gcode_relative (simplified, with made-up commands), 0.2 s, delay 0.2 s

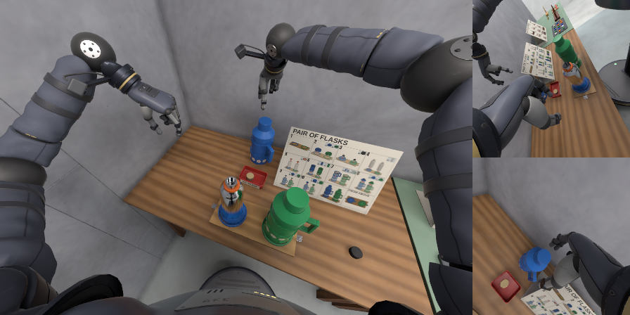R 693 -54 1169, -11 1 -99, 99 -1 -11, 79, tips 15 0 125, 24 94 125, 6 94 126, -10 40 66, -21 39 59. L 479 235 1177, 0 0 -100, 3 100 0, 26, tips 15 -18 124, 15 -76 125, 7 -43 74, -10 -41 66, -21 -39 60. Base. Camera 128 6 1482, 65 5 -75, 7 -100 0

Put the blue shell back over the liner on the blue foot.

T1 G91 G1 X14.5 Y-10.8 Z-34.6 A0.3 B0.0 C-7.2 S79.0
T2 G91 G1 X0.0 Y0.0 Z0.0 A0.0 B0.0 C0.0 S26.4
